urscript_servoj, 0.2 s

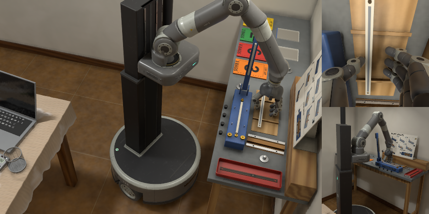R joints -26 42 -3 105 -7 38 -11, 546 220 28, 0 0 -100, 92 39 0, 47, tips 0 -37 176, 30 31 178, 0 33 178, -30 33 178. Torso joints 784. Base. Camera 921 -1196 1495, -40 54 -74, 79 61 2
servoj([-0.4603, 0.7272, -0.0442, 1.8393, -0.1192, 0.6694, -0.1876])
rq_move(177)
set_thumb([0.000, -0.037, 0.176])
set_index([0.030, 0.031, 0.178])
set_middle([0.000, 0.033, 0.178])
set_ring([-0.030, 0.033, 0.178])
set_torso([0.784])
set_base([0.000, 0.000, 0.0000])

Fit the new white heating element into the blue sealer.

servoj([-0.4611, 0.7306, -0.0457, 1.8391, -0.1154, 0.6657, -0.1806])
rq_move(194)
set_thumb([0.000, -0.031, 0.176])
set_index([0.030, 0.026, 0.178])
set_middle([0.000, 0.028, 0.178])
set_ring([-0.030, 0.028, 0.178])
